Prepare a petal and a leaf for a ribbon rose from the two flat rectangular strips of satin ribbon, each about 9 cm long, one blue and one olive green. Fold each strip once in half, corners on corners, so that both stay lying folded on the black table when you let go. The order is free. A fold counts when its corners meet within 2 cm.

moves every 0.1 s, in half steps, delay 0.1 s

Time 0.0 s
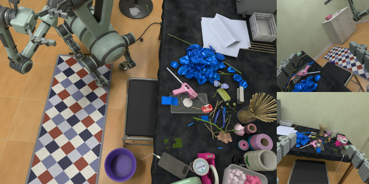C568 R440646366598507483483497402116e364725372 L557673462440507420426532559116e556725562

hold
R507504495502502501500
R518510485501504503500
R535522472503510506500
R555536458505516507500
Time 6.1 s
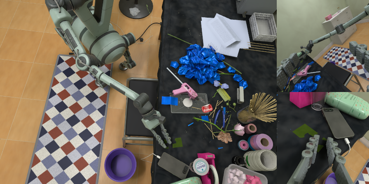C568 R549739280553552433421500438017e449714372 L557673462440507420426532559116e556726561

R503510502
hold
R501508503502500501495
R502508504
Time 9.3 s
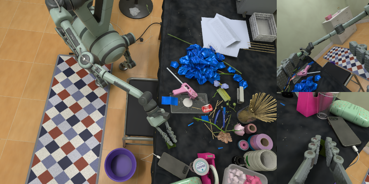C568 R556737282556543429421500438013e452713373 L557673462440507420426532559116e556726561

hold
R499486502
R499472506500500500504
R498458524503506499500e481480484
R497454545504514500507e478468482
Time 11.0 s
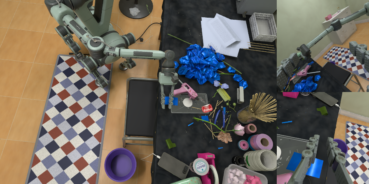C568 R550731331497562422400501505020e467696385 L557673462440507420426532559116e556725561

R495530548506516501500
R496524530e506496506
R497512512
hold
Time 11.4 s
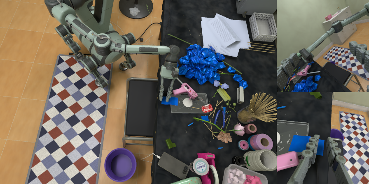C568 R549736338491564424401500512020e470696388 L557673462440507420426532559116e556726561

hold
hold
R500502500
R499504497
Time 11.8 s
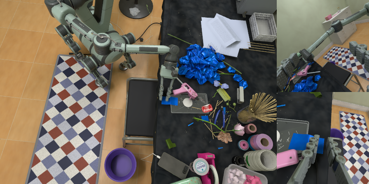C568 R549736338491564424401500512020e470696388 L557673462440507420426532559116e556726561

R499506495
R497508494
R497508494
R499508495
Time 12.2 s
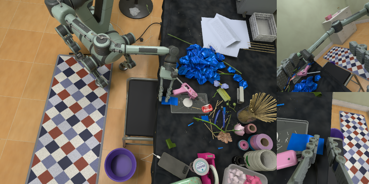C568 R549737337491564424401500512020e469697387 L557673462440507420426532559116e556726561

R499510497
R500510500
R500510500
R500512500
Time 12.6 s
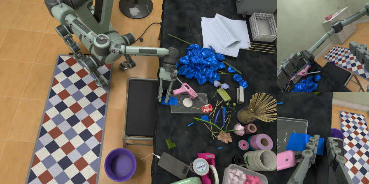C568 R549739337491564424401501512020e469698387 L557672462440507420426532559116e556726561

R500500500
hold
hold
hold
hold
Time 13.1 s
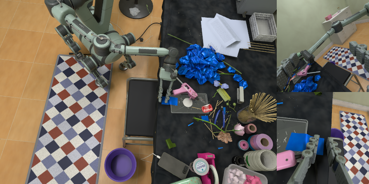C568 R549739337491564424401500512020e469698387 L557673462440507420426532559116e556726561

hold
R500504500499500502496
R500506500499500502490
R500508500502500501500
R503508499502500501488
R504508500
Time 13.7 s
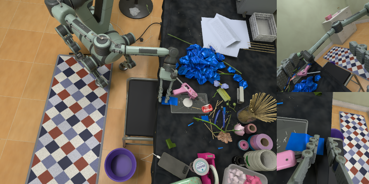C568 R549739337491564424401500512012e470698388 L557673462440507420426532559116e556726561

R504508500502500501488
R504508500
hold
hold
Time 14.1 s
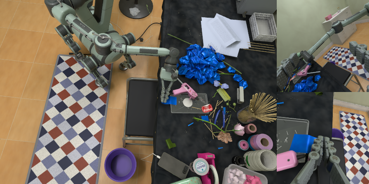C568 R550739336490564424401500513001e471698389 L557673462440507420426532559116e556726561

R493492500
R484480500
R475478499
R469488501
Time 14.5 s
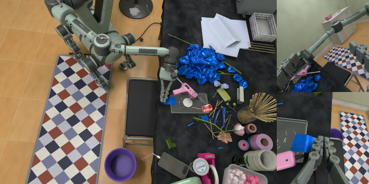C568 R546736337491564424401500512001e467696385 L557673462440507420426532559116e556726561

R468496500
R468494500
R472494500
R480494498
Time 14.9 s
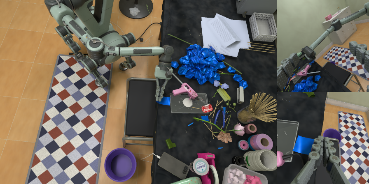C568 R540735337491564424401500512001e460695378 L557673462440507420426532559116e556726561

R501488498
R518482497
R529488498
R530498496
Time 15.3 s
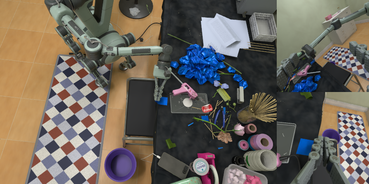C568 R542732336490565424401500512001e463694381 L557673462440507420426532559116e556726561

R520502498
hold
R500500500
hold
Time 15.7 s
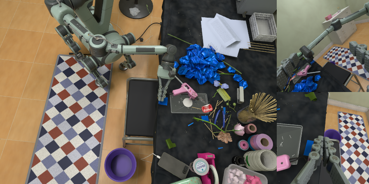C568 R545732336490564424401500512001e466694383 L557673462440507420426532559116e556726561

R502500501
R512504500
R521510500
R524516502
R521516503498500499500
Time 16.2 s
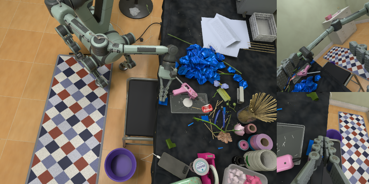C568 R548734336490564424401499513001e469695387 L557673462440507420426532559116e556726561

R517514503
R511512502500498500512
R506506501
R504500500
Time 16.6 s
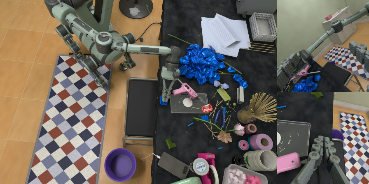C568 R551737336491564424401500512001e472696390 L557673462440507420426532559116e556726561

hold
R502498501
hold
hold
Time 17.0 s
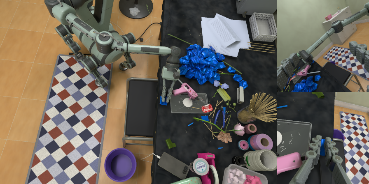C568 R551736336491564424401500512013e472696390 L557673462440507420426532559116e556726561

hold
hold
R498486499500502500509
R497470501500500500540
R491446508501492498540
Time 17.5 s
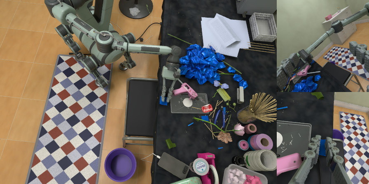C568 R551733337491564424401500512013e472695390 L557673462440507420426532559116e556726561

R480430514500486500540
R469424521500480500540
R462428529500474500540
R454434531500472500540
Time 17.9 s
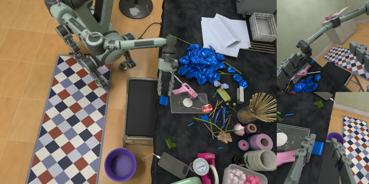C568 R545717341503564423400501496052e459686379 L557673462440507420426532559116e556726561

R453444533502474501540
R463460527502482501540
R477474516500488500536
R489490507
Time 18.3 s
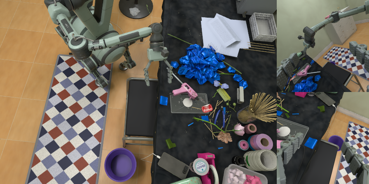C568 R537708347516564425402501481107e447681371 L557673462440507420426532559116e556726561

hold
hold
hold
R499500502
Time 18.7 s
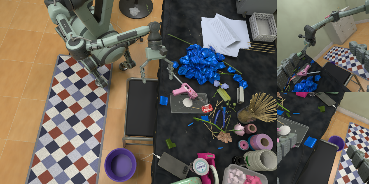C568 R537708347515564425402501481116e446681371 L557673462440507420426532559116e556726561

hold
hold
hold
hold
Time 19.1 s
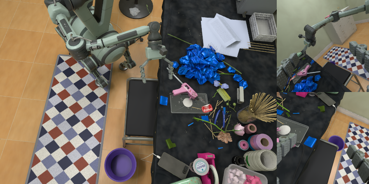C568 R537708348515564425402501481116e446681371 L557673462440507420426532559116e556726561

hold
hold
hold
hold
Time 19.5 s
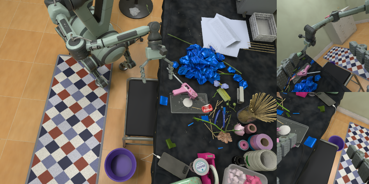C568 R537708348515564425402501481116e446681371 L557673462440507420426532559116e556726561

hold
hold
hold
hold
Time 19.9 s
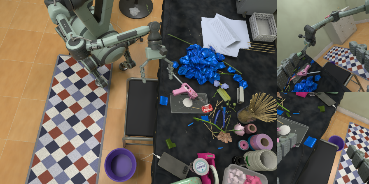C568 R537708347515564425402501481116e446681371 L557673462440507420426532559116e556726561

done
